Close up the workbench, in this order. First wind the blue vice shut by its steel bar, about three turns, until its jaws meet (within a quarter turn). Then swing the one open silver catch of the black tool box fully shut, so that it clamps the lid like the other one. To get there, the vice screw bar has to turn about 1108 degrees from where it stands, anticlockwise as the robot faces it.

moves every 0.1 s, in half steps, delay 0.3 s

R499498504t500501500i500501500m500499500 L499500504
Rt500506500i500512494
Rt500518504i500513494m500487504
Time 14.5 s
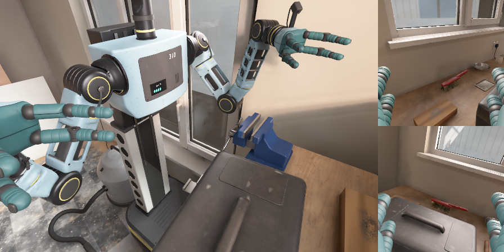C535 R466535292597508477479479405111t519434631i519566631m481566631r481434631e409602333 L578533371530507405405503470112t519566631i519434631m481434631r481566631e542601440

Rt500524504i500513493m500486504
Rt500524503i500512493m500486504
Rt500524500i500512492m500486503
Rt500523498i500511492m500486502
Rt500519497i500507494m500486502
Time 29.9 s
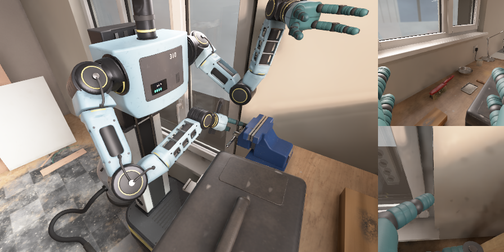C535 R538620423557555562575495434091t519485631i519592615m481478584r481434631e455603335 L578518371513507401401503487112t519566631i519434631m481434631r481566631e553588435

Ri500501500e443542634
Ri500499502e447530643
R500500500i500499502e453514649
R496498499499500498500i500500499e461502628
R490494499500498494500i500504496e469498581
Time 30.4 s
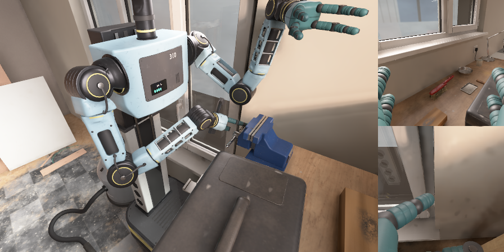C535 R538620423557554562576496435090t519485631i519592615m481478584r481434631e443616356 L578518371513507401401503487112t519566631i519434631m481434631r481566631e553588435

R475484493504492487500e466500526
R454472487509486477500i500504496e451502484
R429464471514480473500i500501499e430500455
R405464454520478473500i500499500e406494436
R391468436524478476500i500499501e390484427
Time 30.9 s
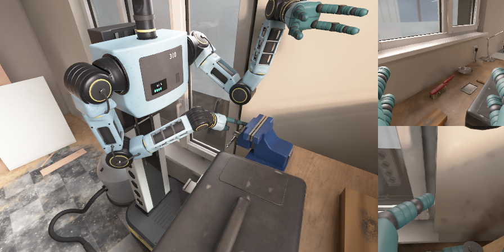C535 R536619423557551564577493437093t519485631i519594613m481478584r481434631e434617378 L578518372513507401401503487112t519566631i519434631m481434631r481566631e553588435

R385474421526482482500i500498502e382470427
R386482409526488489500i500498502e380458432
R391488402526492497500e383448442
R394492397524498505500e391440452
R399492394520502510500e398432463
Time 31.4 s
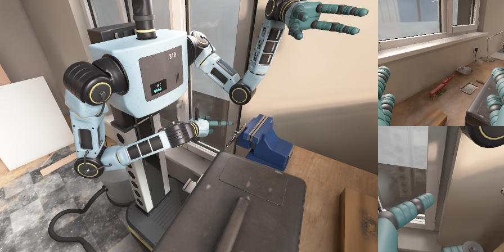C535 R516612412554532578584488446092t519485631i519594614m481478584r481434631e415615366 L578518371513507401401503487112t519566631i519434631m481434631r481566631e553588435

R402492391519506514500e405428475
R407490388515508519500e418428483
R410488385514510523500
R415484382512514524500
R420482379509516527500e454454514
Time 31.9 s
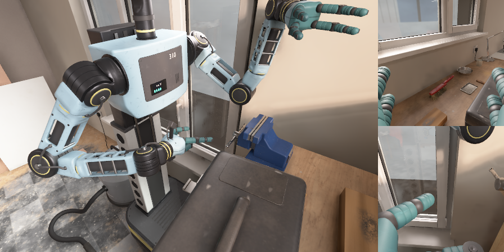C535 R495610390553522582583501445091t519485631i519592615m481478584r481434631e392603357 L578518371513507401401503487112t519566631i519434631m481434631r481566631e553588435

R422476378508518529500e473478528
R430472382506520531500e485490523
R438470391503522532500e496500515
R451472409501518527500e505506505
R465478432500514521500e507506498
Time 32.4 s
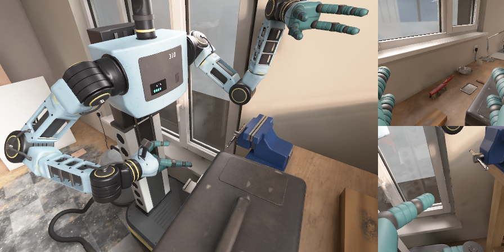C535 R479607364558527577575520437091t519485631i519592615m481478584r481434631e380591358 L578518371513507401401503487112t519566631i519434631m481434631r481566631e553588435

R477484458500510515500e504502493
hold
R496496493
hold
hold
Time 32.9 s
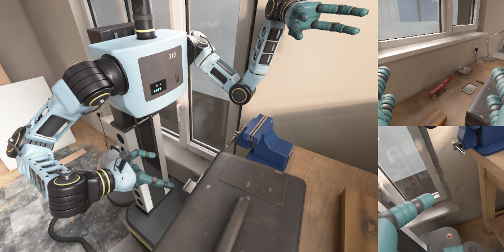C535 R470602348561537570563531429091t519485631i519592615m481478584r481434631e379591359 L578518371513507401401503487112t519566631i519434631m481434631r481566631e553588435

hold
R505506512
R514516523
R529532537
R543546539
R551552517
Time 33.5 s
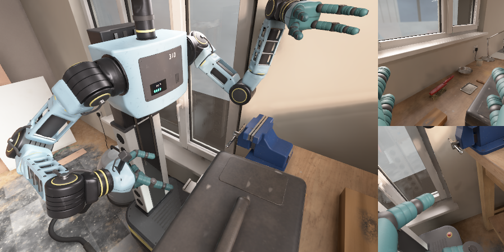C535 R470603348561538570562532429091t519485631i519592615m481478584r481434631e379591359 L578518371513507401401503487112t519566631i519434631m481434631r481566631e553588435

R556548487
R556516472
R551478473
R527444487
R500426500
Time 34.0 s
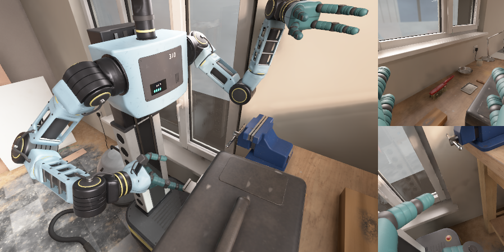C535 R479611352561537570563532429091t519485631i519592615m481478584r481434631e383595357 L578518371514507401401503487112t519566631i519434631m481434631r481566631e553588435

R484424506
R484432506
R496442499
R511454491
R520472487 L499500502
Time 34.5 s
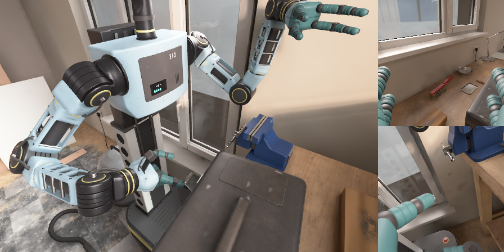C535 R484602349561538570562532428090t519485631i519592615m481478584r481434631e386595350 L578518371513507401401503487112t519566631i519434631m481434631r481566631e553588435

R520488487
R515496492
Ri500501498
Ri500502498
R502500501
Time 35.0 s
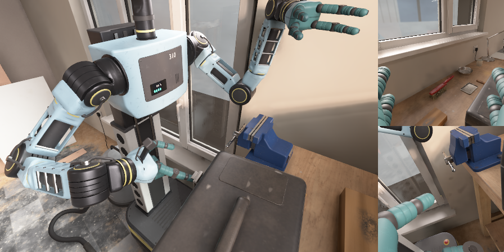C535 R485594347561538570562532429090t519485631i519592615m481478584r481434631e388595345 L578518371513507401401503487112t519566631i519434631m481434631r481566631e553588435

Ri500504496
Ri500505495
R493500502500498500500t500473501i500451515m500535541r500522500
R482500505500496500500t500464502i500452516m500576547r500510500
R456500508500492500500t500457500i500472513m500578541r500496499
R428498513498488499500i500503502m500564513
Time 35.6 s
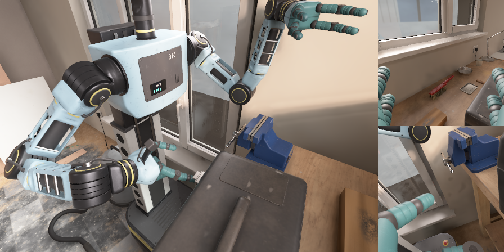C535 R486594346561538570562532428089t519484631i519590616m481479586r481435631e388595344 L578518371513507401401503487112t519566631i519434631m481434631r481566631e553588435

R408498515498484499500t500483497i500514499
R402500516500484500500t500493498m500516496e466484555
R413500515500486500500i500505499
R435500510500488500500
R459498507
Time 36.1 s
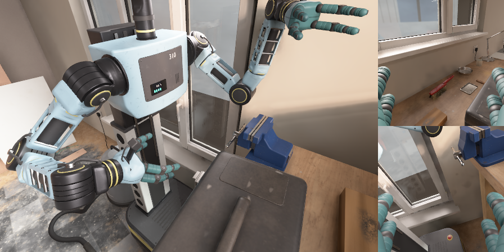C535 R474594348557538573567531432110t519436631i519562632m481562633r481435631e385594350 L578518371513507401401503487112t519566631i519434631m481434631r481566631e553588435

hold
R491500504
R497500503
hold
hold
